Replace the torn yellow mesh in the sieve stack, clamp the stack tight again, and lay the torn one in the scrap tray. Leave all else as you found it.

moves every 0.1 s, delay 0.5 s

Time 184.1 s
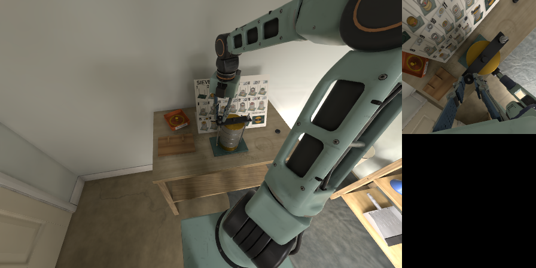C551 R520617371500600500582500443025e552512297 E490550

R501500499500556500500
R501500499500557499500
R501500499500556499500
R501500498500556500500
R501500498500556500500
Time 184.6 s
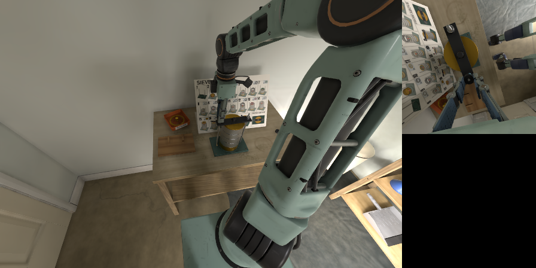C551 R520617371500600500490500400025e544509295 E490550

R501500498500555499500
R501500498499557499500
R500500498499556500500
R500500498500556500500
R500500498500557500500e497500499
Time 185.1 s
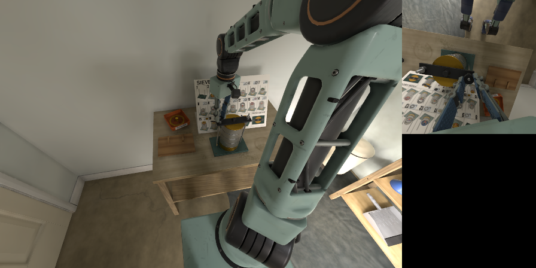C551 R520617371499600500409500460025e538508294 E490550

R500500498499557500500
R500500498499557500500
R500500498500556500500
R499500498500555500500
R499500499500556500500
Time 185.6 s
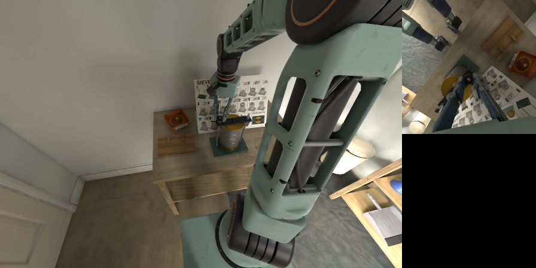C551 R520617371500600501420500560025e535508294 E490550

R499500499500556500500
R499500499500556500500
R500500499500553500500
R500500499500533500500
hold
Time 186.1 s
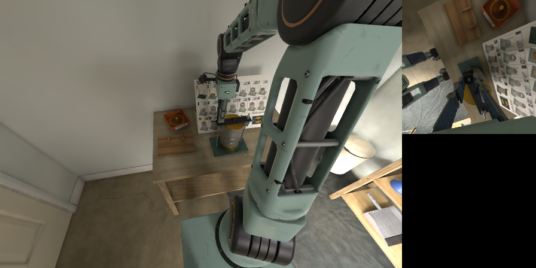C551 R520617371500600500513500599025e531507293 E490550

hold
hold
R500500500500500500518
hold
hold
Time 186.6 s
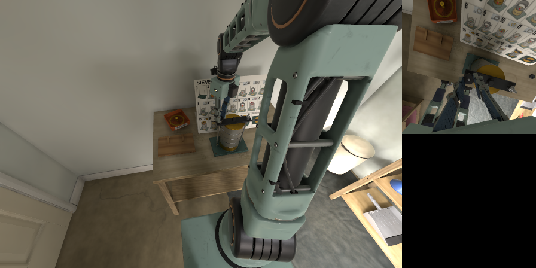C551 R520617371500600500575500566025e529507293 E490550

R500500500
hold
hold
R500500500500487500500
R500500500500465500500
R500500500499449500500
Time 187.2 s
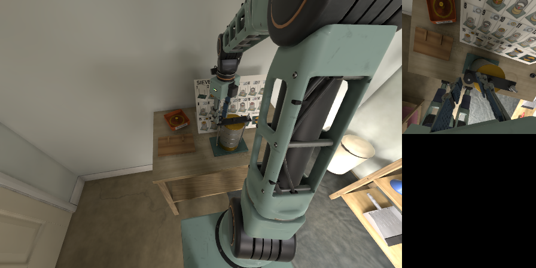C551 R520617371500600500575500566043e529507293 E490550

R500500500499444500500e508501502
R500500500500444500500
R500500500500444500500
R499500500500444501500
R500500500500444501500
